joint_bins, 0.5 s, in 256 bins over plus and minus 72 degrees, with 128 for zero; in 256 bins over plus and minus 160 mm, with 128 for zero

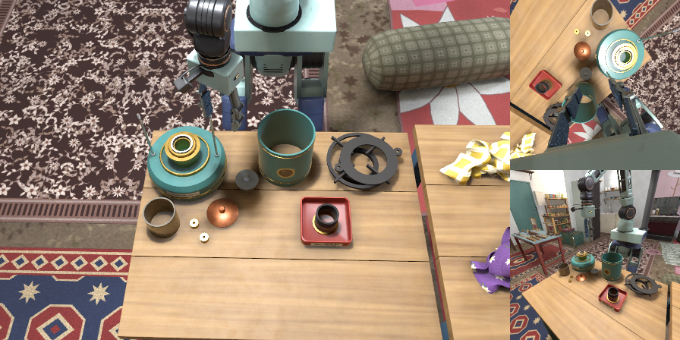R joints 37 10 23 119 -6 52 18, 402 -111 304, 0 -1 -100, -49 -87 1, 64. Torso joints 388. Base. Camera 1042 11 1134, -51 -4 -86, -4 100 -3

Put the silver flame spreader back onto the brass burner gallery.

117 148 130 135 112 104 154 85 128 128 128 128
